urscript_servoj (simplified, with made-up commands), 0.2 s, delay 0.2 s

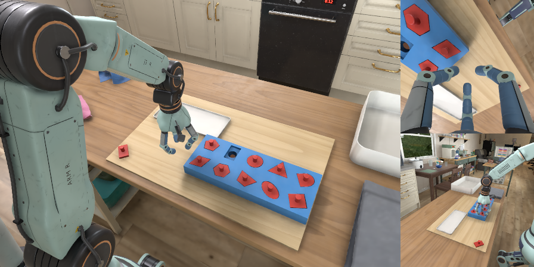R joints -6 3 121 -2 45 -101, 357 34 901, 0 -1 -100, -31 95 -1, 36, tips 0 -26 146, 22 13 147, -22 13 147. Torso joints 172. Base. Camera -78 -353 1526, 57 40 -71, 50 -86 -8
servoj([-0.0992, 0.0536, 2.1182, -0.0366, 0.7839, -1.7583])
rq_move(190)
set_thumb([0.000, -0.026, 0.146])
set_index([0.022, 0.013, 0.147])
set_middle([-0.022, 0.013, 0.147])
set_torso([0.172])
set_base([0.000, 0.000, 0.0000])

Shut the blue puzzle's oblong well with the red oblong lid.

servoj([-0.3545, 0.0875, 2.1382, -0.0919, 0.7427, -1.4649])
rq_move(189)
set_index([0.023, 0.013, 0.147])
set_middle([-0.023, 0.013, 0.147])
